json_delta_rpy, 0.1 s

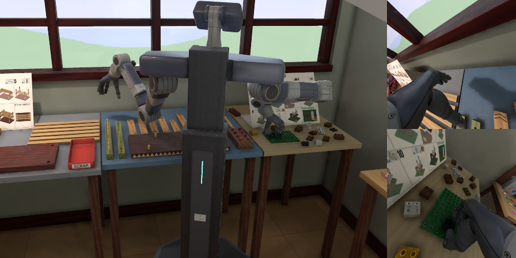R 421 -296 19, 6 5 -100, 33 -94 -3, 18, tips 17 24 106, 17 70 107, 7 43 74, -10 40 66, -21 39 59. L 433 580 167, 0 0 -100, -50 -87 0, 96, tips 15 12 123, 21 -106 124, 4 -106 125, -13 -107 122, -28 -104 102. Base. Camera -1414 -142 804, 91 13 -39, 16 -99 3

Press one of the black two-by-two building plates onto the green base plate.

{"right": {"position": {"x": -0.5, "y": 0.4, "z": 0.0}, "rotation": {"roll": -0.3, "pitch": 0.1, "yaw": 0.1}, "grip": 0.12, "thumb": {"thumb_x": 0.0, "thumb_y": -6.1, "thumb_z": 2.8}, "index": {"index_x": -0.9, "index_y": 4.3, "index_z": 3.1}, "middle": {"middle_x": 0.0, "middle_y": 0.1, "middle_z": 4.1}, "ring": {"ring_x": 0.0, "ring_y": 0.0, "ring_z": 3.5}, "little": {"little_x": 0.0, "little_y": 0.1, "little_z": 3.3}}}
